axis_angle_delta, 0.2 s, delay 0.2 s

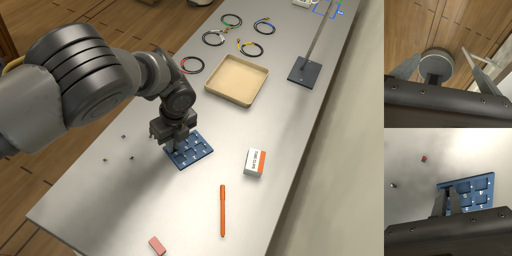R 581 -523 21, 0 0 -100, 82 -58 0, 9. L 525 -50 110, 0 0 -100, 0 -100 0, 110. Camera 133 -671 715, 60 14 -79, 32 -94 8

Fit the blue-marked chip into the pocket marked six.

right position: 0.0 0.0 0.0; gripper: 1.4
left position: 0.0 0.0 0.0
